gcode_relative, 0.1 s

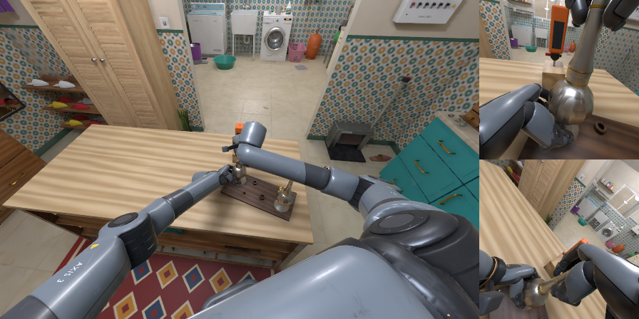R 576 -206 201, -1 0 -100, 99 -12 -1, 14, tips 16 32 123, 25 62 124, 6 62 123, -14 42 56. L 582 -198 27, -25 -64 -73, -95 29 7, 24, tips 21 -18 124, 26 -74 124, 6 -44 69, -13 -42 61. Base. Camera 117 -27 738, 61 -24 -75, -37 -93 0

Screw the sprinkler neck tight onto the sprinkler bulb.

T1 G91 G1 X-0.6 Y-0.4 Z0.3 A-0.1 B-0.2 C11.4 S13.6
T2 G91 G1 X0.0 Y0.0 Z0.0 A0.0 B0.0 C0.0 S9.8
